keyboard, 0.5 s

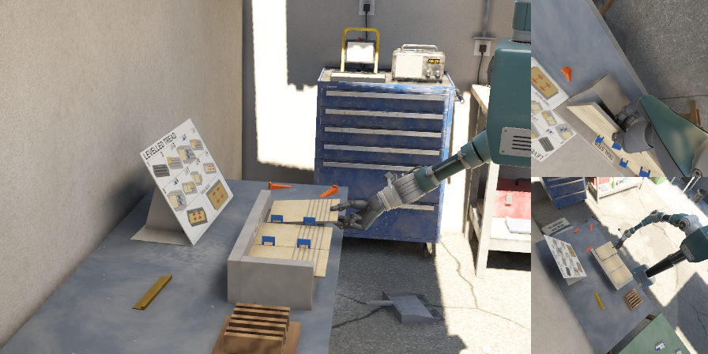R 205 713 1800, -98 -13 -13, -15 98 13, 2, tips 13 38 124, 24 57 125, 4 55 125, -10 43 56, -22 42 51. Base. Camera 809, 0 32 95, 100 -1 0

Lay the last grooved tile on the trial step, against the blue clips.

> d1 f23 k5 j1 x2
